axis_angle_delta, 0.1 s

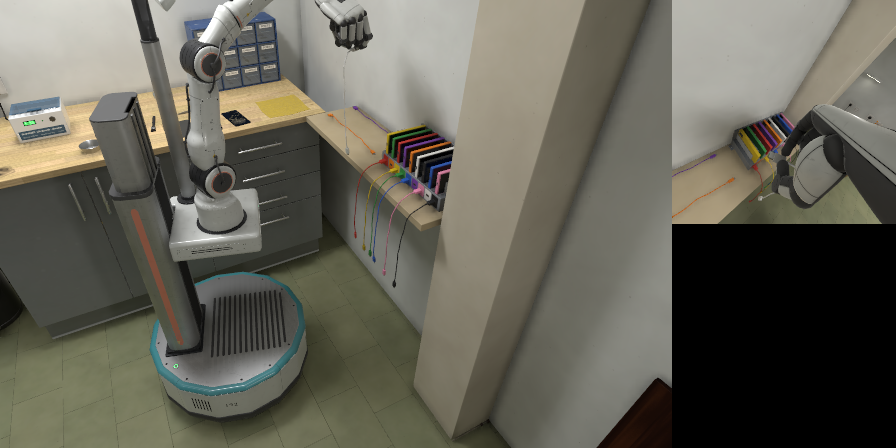R 546 147 1294, 15 8 -99, 70 -71 5, 1, tips 24 50 155, 26 81 157, 9 65 89, -14 61 79, -31 60 72. Base. Camera 241 -1273 1728, 13 78 -61, 98 -18 -1

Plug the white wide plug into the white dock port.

position: -0.3 -5.9 -1.1; rotation: -0.15 0.04 -0.99 6.6; gripper: 0.0; thumb: 0.1 1.1 -0.5; index: 0.2 -1.0 -0.5; middle: 0.0 0.0 0.0; ring: 0.0 0.0 0.0; little: 0.1 0.0 0.0
base: 0.0 0.0 0.0
